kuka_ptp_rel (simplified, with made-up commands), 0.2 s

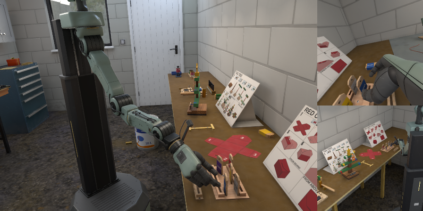R joints 6 39 51 6 -32 57, 926 -26 72, 56 52 -64, 67 -74 -1, 29, tips 20 23 148, 20 89 150, 8 53 90, -13 48 80. Torso joints 595. Base. Camera 1334 -640 601, -71 63 -32, 68 73 -6

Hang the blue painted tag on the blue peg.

PTP_REL {A1 -1.05, A2 2.70, A3 -7.32, A4 -1.51, A5 5.17, A6 1.23}
